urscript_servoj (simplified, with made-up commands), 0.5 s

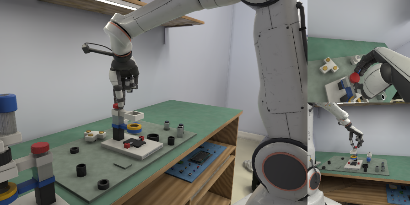R joints -17 6 99 -50 63 45, 646 93 178, -1 0 -100, 87 -50 -1, 30, tips 13 42 175, 33 94 177, 9 92 177, -14 60 81, -31 59 73. Torso joints 328. Base. Camera -117 462 359, 80 -56 -21, -57 -82 1
servoj([-0.2967, 0.1037, 1.7230, -0.8715, 1.0921, 0.7792])
rq_move(199)
set_thumb([0.013, 0.042, 0.175])
set_index([0.033, 0.094, 0.177])
set_middle([0.009, 0.092, 0.177])
set_ring([-0.014, 0.060, 0.081])
set_little([-0.031, 0.059, 0.073])
set_torso([0.328])
set_base([0.000, 0.000, 0.0000])

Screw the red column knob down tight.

servoj([-0.2989, 0.1068, 1.7183, -0.8715, 1.0953, 0.7799])
rq_move(178)
set_thumb([0.022, 0.034, 0.177])
set_index([0.034, 0.098, 0.178])
set_middle([0.009, 0.097, 0.177])
set_ring([-0.014, 0.058, 0.091])
set_little([-0.030, 0.057, 0.081])
set_base([0.000, 0.000, -0.0003])
